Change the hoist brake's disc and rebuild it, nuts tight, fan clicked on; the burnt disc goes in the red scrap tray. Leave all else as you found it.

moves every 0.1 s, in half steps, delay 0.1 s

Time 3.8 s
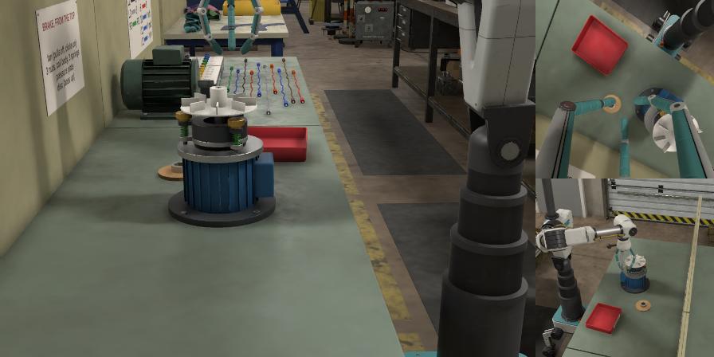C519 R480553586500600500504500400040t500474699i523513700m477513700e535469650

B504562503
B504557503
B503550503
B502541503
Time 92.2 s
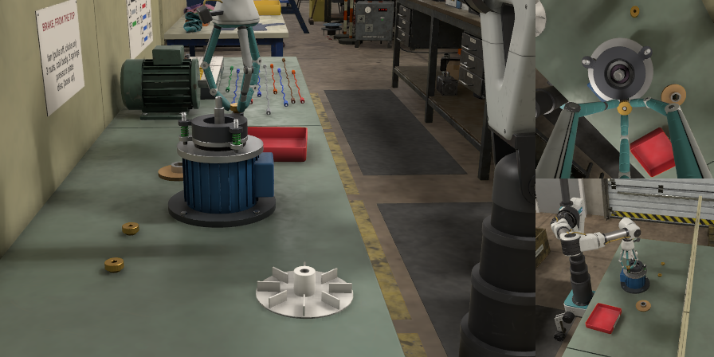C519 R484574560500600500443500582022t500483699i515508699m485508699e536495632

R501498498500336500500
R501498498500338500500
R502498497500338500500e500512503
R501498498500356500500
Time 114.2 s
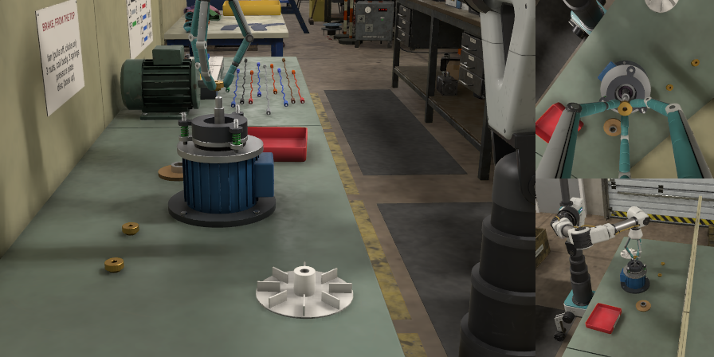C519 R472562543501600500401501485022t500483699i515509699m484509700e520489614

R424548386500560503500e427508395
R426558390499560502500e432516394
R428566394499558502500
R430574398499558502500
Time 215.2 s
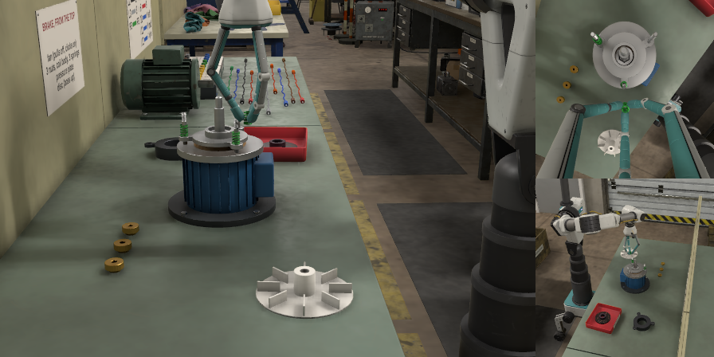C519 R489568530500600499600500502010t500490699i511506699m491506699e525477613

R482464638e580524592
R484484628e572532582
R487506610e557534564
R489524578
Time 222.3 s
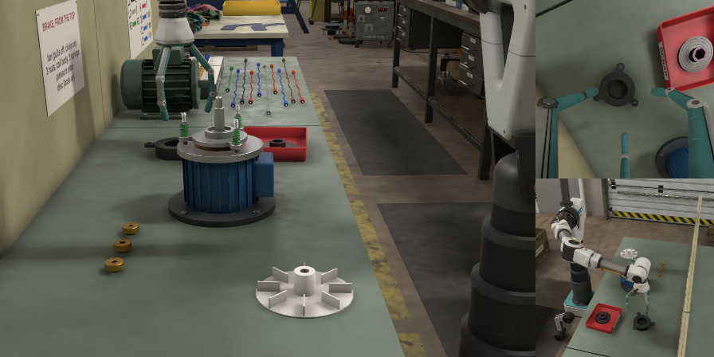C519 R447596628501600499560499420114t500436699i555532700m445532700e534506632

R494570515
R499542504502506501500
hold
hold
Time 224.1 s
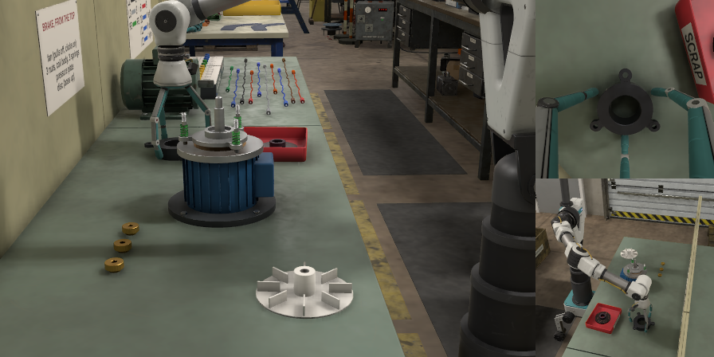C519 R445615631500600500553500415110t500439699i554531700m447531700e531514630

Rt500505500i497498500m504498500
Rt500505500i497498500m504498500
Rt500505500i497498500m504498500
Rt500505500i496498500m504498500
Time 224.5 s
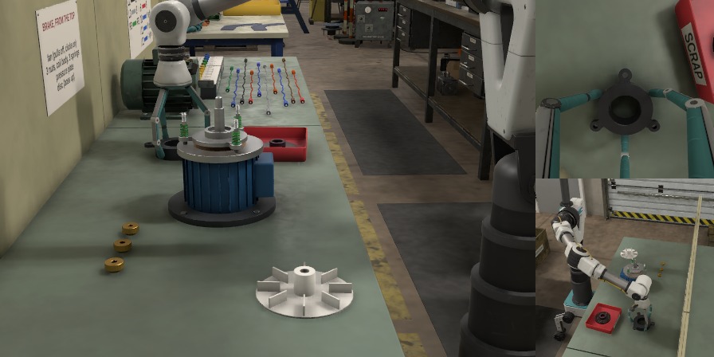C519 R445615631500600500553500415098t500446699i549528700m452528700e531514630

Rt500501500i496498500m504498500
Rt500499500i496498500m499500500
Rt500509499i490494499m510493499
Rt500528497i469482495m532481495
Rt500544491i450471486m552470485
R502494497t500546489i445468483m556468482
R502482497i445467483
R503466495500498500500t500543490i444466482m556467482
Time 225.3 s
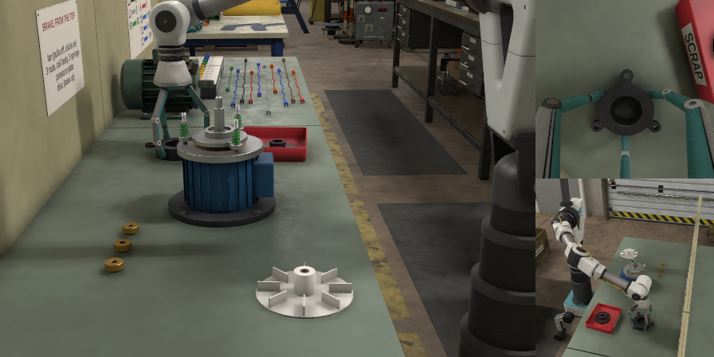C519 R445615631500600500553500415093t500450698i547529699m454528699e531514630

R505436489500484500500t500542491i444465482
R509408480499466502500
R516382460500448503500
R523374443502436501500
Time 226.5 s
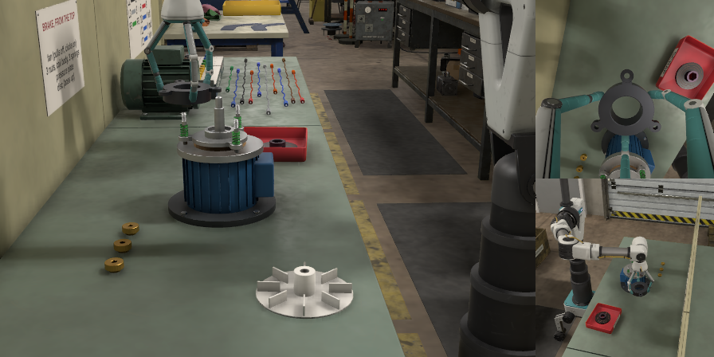C519 R457574598499600501600501495093t500450698i547528699m454528699e539496634

R548432375498426499500m557468482e487474484
R548438375498426499500e483470479
R549442373500426500500
R550446372500426500500
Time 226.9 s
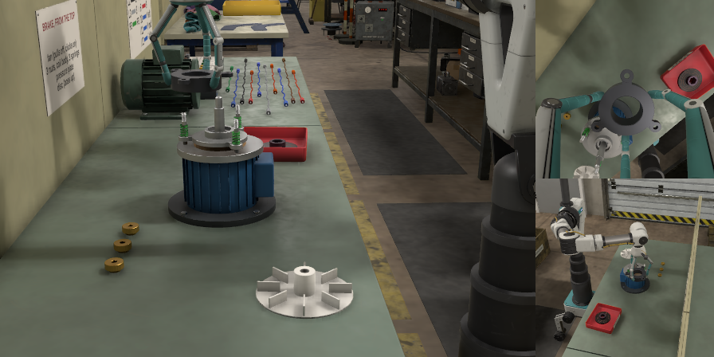C519 R464565578500600500594500535093t500450698i547528699m454528700e537491631

R551452367500426500500i445466483
R550462369501426498500
R548474375501426498500
R546488386498428499500i443466482e463488462
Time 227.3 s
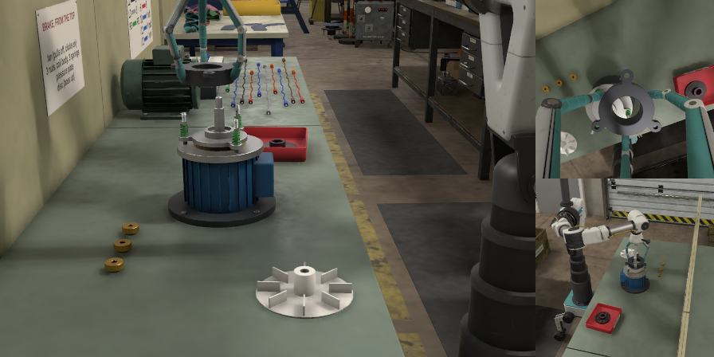C519 R472559558500600501571500570093t500450698i547528699m454528700e531487624

R536506413498442499500e471498472
R525524440498458499500e478508482
R514548466e485520494
R509564484e488528499
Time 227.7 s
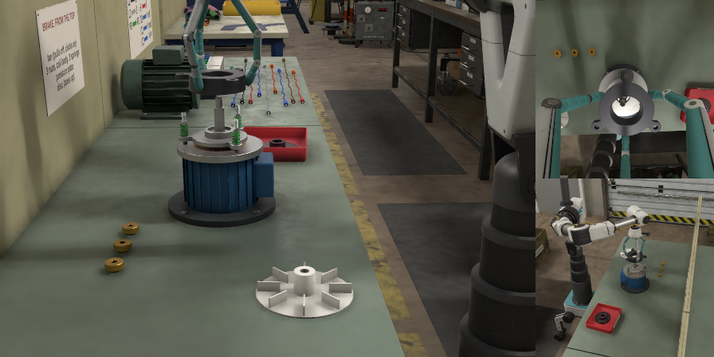C519 R476563546500600500550500587093t500450698i547528699m454528699e526487620

R505562493500496500500e492530504
R504548498i444467482e495524504
R504528498e498516503
Re503508507
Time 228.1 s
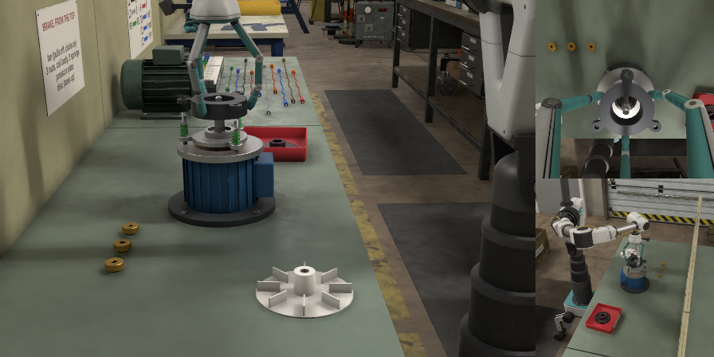C519 R477572546500600500548500588093t500451698i547529699m454528700e525491620

hold
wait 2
R501492496
R499494494
R499496494
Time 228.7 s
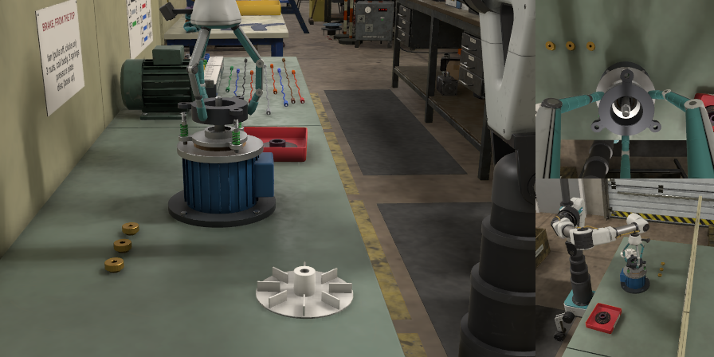C519 R477573546500600500548500588093t500451698i547529699m454528700e524491620

R501502496
R502504497
R504506498
R502506497m557469481
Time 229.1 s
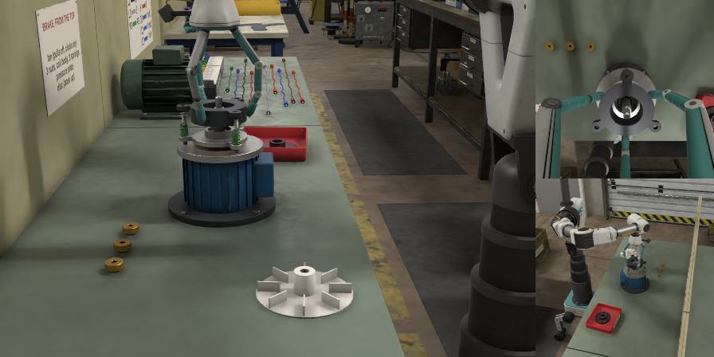C519 R476574545500600500548500588093t500451698i547529699m454528700e524492619

R502506497
R501506498
R501506498
R504508498
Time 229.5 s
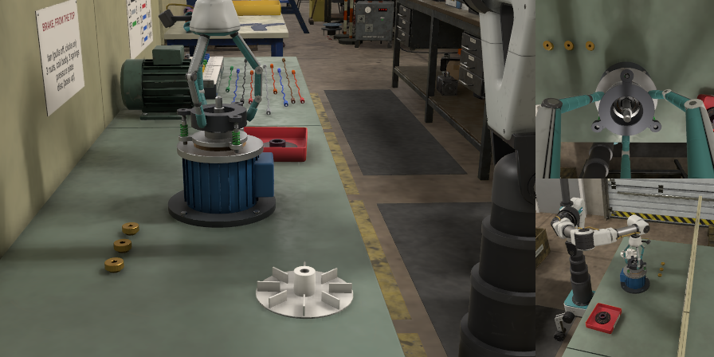C519 R476576545500600500548500588093t500451698i547529699m454529699e524493619

R504508498
R502508497
R502506497
R502506497
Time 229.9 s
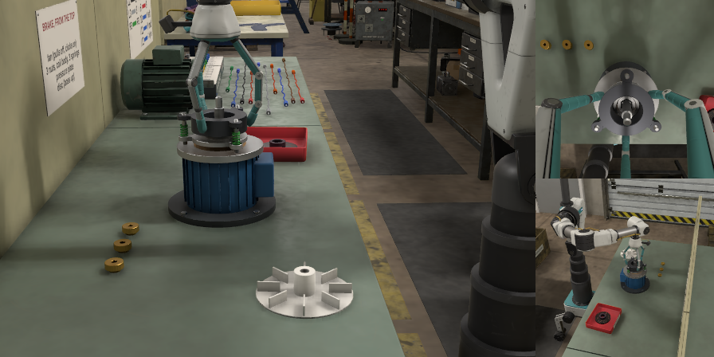C519 R476579545500600500548500588093t500451698i547529699m454529699e523494619

R501506498
R501504498
hold
hold
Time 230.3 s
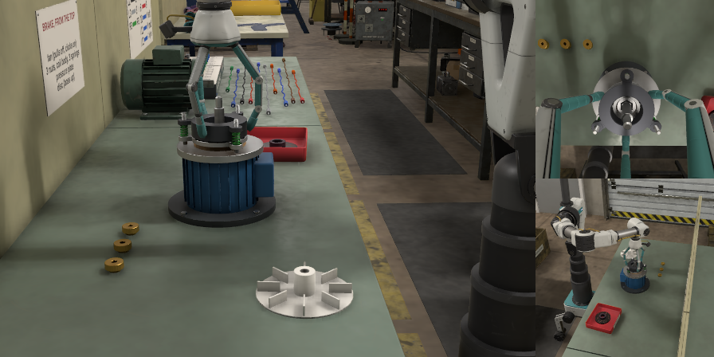C519 R476581545500600500548500588093t500451698i547529699m454529699e523495619

hold
R501500498t500521497i470483495m530483495
Rt500499500i500500501m500500501
Ri501500500m499500500
Rt500499500i501500500m499500500
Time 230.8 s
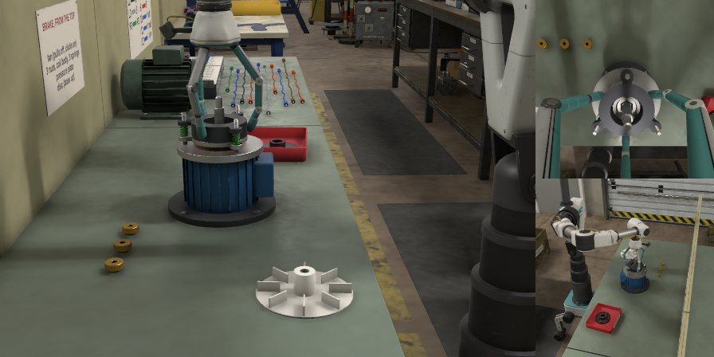C519 R476581545500600500548500588098t500448698i549530700m452530700e523495619

Rt500499500i501500500m499500500
R504496498t500498500i502501500m499501500
R504478498t500489501i507503500m493503500
R504456498t500488501i508503500m491504500
R502426497i504501500m495501500e512472504
R502406497500498500500t500498500e514460500
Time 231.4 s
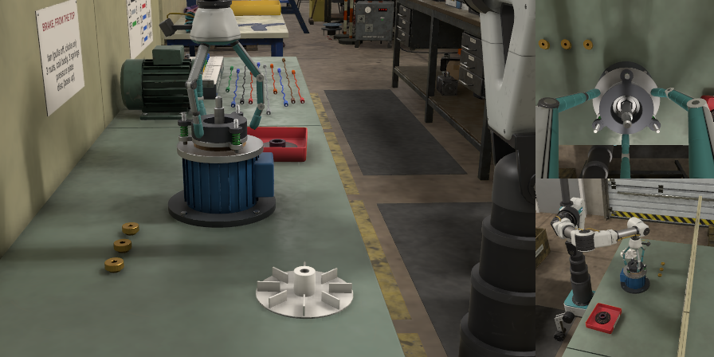C519 R476577545500600500548500588116t500437699i556533700m444534700e524493620

R500406493500496500500i499499500
R496420485500492500500m501499500
R483446461500480500500
R467470435500464500500
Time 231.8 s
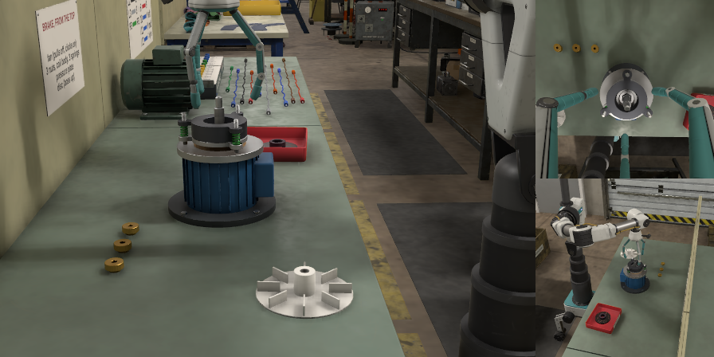C519 R476564544500600500546500589116t500436699i556532700m444532700e524487617

R450496407500452500500
R440516387500446500500
R437530378500444500500
R435540377500442503500e430522388
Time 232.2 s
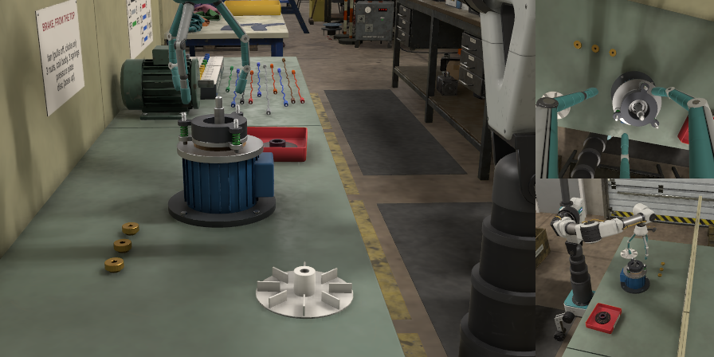C519 R468563530501600500522500598115t500436699i556532700m444532700e513488603

R437548378500442503500e436526385
R437554380499442502500
R439562384499442502500
R440568387499442502500
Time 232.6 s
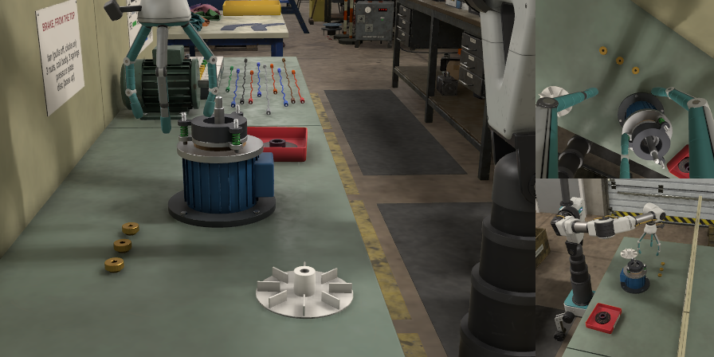C519 R457571511501600500490500599115t500436699i556532700m445532700e503493583

R443574389499442502500
R445582393499442502500
R449592401499442502500
R454600412499442502500
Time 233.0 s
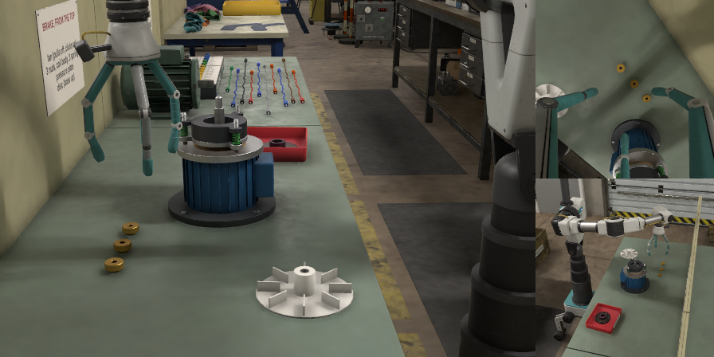C519 R448584493501600500459500591115t500436699i556532700m445532700e497503564

R463608428500446503500
R473608444499450504500
R484596464499464504500
R494574481499478502500
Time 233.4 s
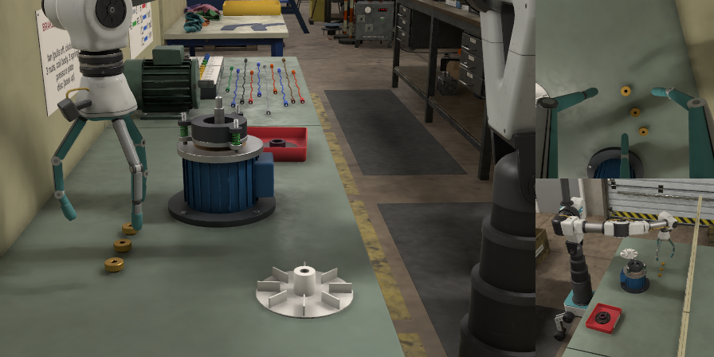C519 R441601482501600500434500575115t500436699i556532700m445532700e496515550

R497546493499490502500
hold
hold
hold
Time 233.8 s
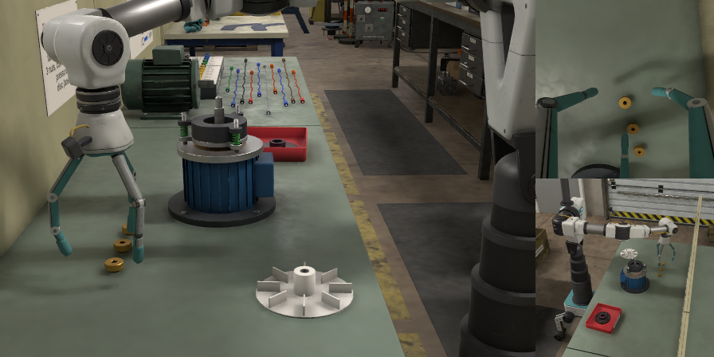C519 R440609481500600500429500570115t500436699i556532700m445532700e497518548

hold
R504504498t500503500i498499500m502499500
R504510498t500509500i493496500m507496500
R504514498t500513500i490494500m510494500
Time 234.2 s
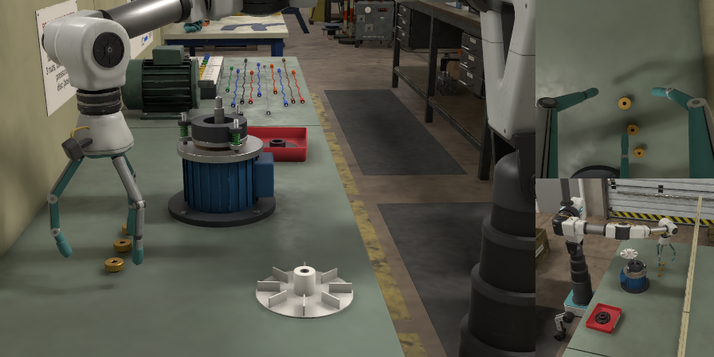C519 R440610481500600500429500570109t500440699i553531700m447531700e497519549

R503516500t500513500i490494500m510494500
R503516500t500512500i490494500m510494500
R503518500t500512500i490494500m510494500
R503516500t500512500i490494500m510494500
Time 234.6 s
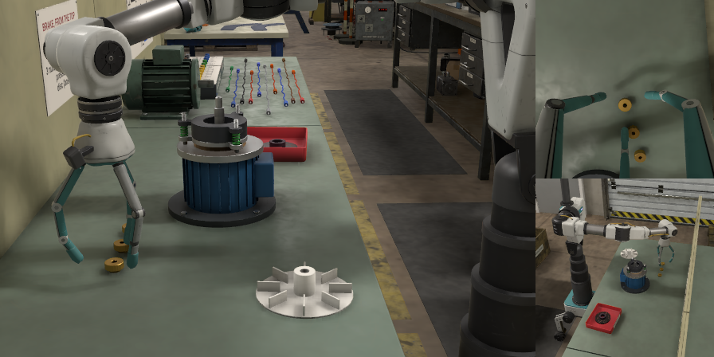C519 R441613481500600500429500570076t500458699i540523700m461523700e497520548

R503516500t500512500i489494500m510494500
R501516498t500510500i489494500m511494500
R501516498t500505500i495497500m505497500
Rt500502500i495497500m505497500
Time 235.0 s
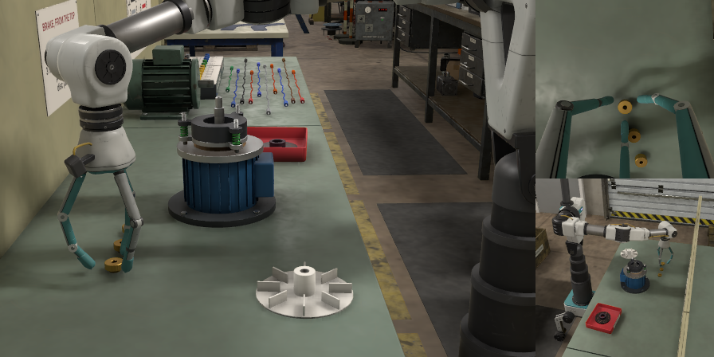C519 R440615481500600500429500570049t500471699i527516700m473516700e497522548

R504506498t500504500i495497499m505497499
Rt500510498i488493497m512493497
Rt500499500i499500500m501500500
Rt500496501i503502501m497502501
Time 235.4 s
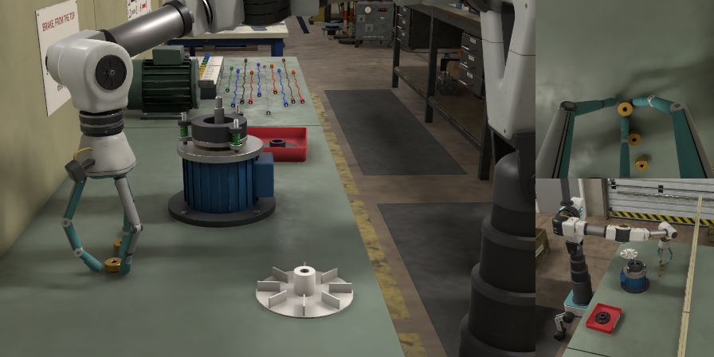C519 R441616481500600500429500570032t500477698i519511698m481511698e497523548

hold
Rt500504500i496498500m503498500
Ri496498500
Rt500505500i496498500
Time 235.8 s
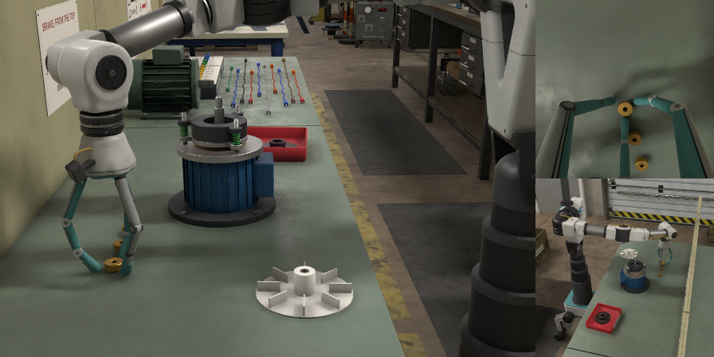C519 R441617481500600500429500570035t500476699i520512699m479512699e497523548

Rt500505500i496498500m504498500
Rt500505500i496497500m504498500
Rt500505500i496497500m504498500
Rt500505500i496497500m504498500
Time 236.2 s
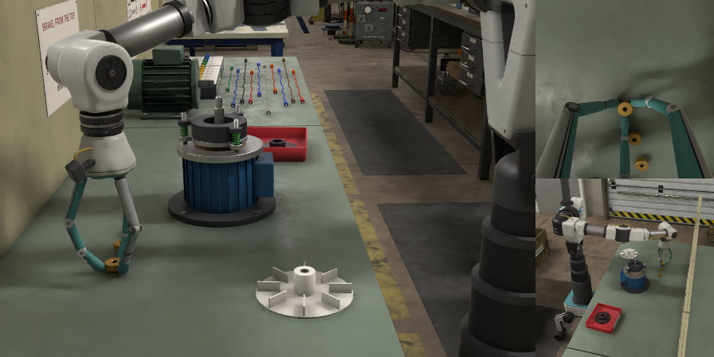C519 R441616481500600500429500570025t500482700i517509700m483510699e497523548

Rt500502499i497499499m502498499
Rt500506498i491495497m509494497
Rt500511496i484491494m515491494
R501490498t500513495i483490493m518490493
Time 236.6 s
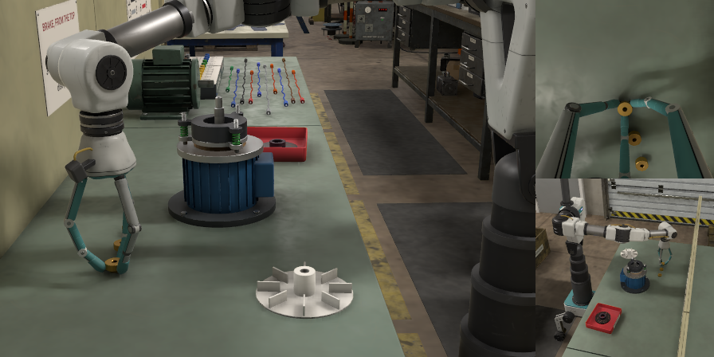C519 R441617481500600500429500570023t500483699i515509699m484509699e497523548

R503476500500498500500
R505450503500490500500t500512496
R514422512500478500500m517491494
R524396524500464500500
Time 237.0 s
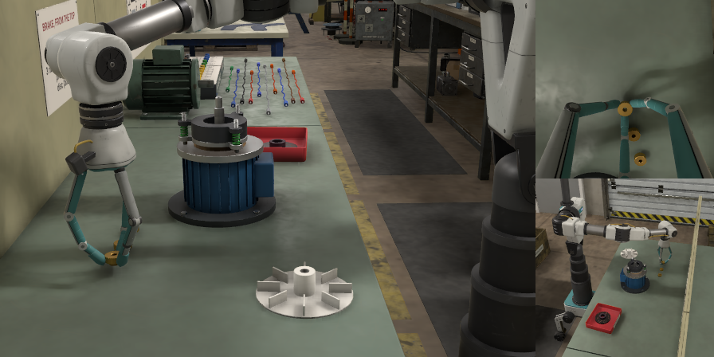C519 R441611481500600500426500567022t500484698i515509699m484509699e497519550

R540382540500452500500
R553380557500444500500e505418591
R564384572500440500500e512422606
R573394580501438498500
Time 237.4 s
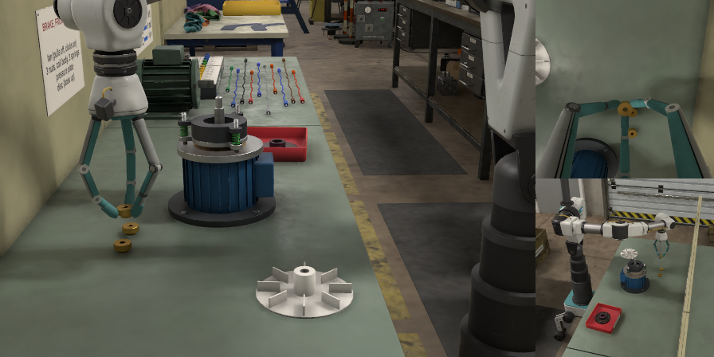C519 R448592489499600499410500544022t500484698i515509699m484509699e497507564

R579402587501440498500
R584410590501440498500
R587416595501440498500
R589426599501438498500
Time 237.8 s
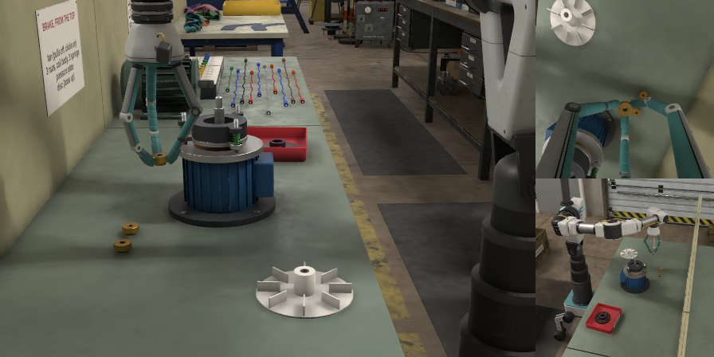C519 R460578504499600499401499511022t500484698i515509699m484509699e502497583

R593432601501438498500
R593442601501440498500
R594450602501440498500e566482612
R587466595501442498500t500511497i484489493m518491493e564494601
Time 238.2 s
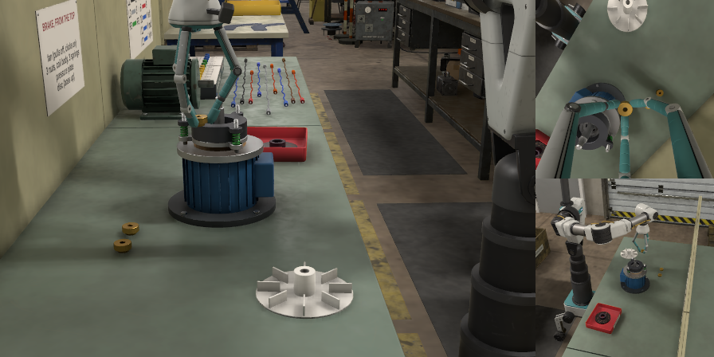C519 R475568521499600499403499477022t500484698i515509699m484509699e511494603

R575484581501446498500
R556504559501458498500
R533520533503474500500
R517524514
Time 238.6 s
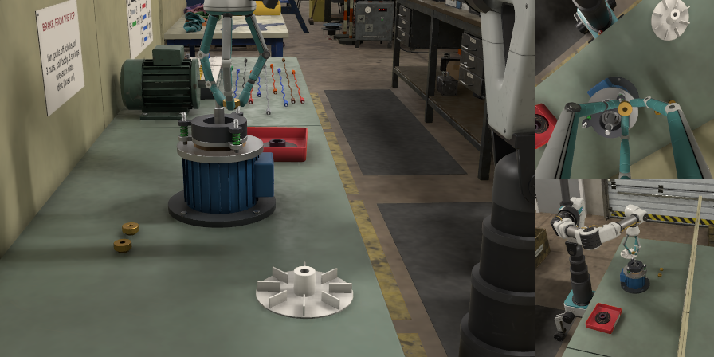C519 R485567532499600499412499453022t500483699i515508699m485509699e519495615

hold
R504508498501498498500
hold
hold
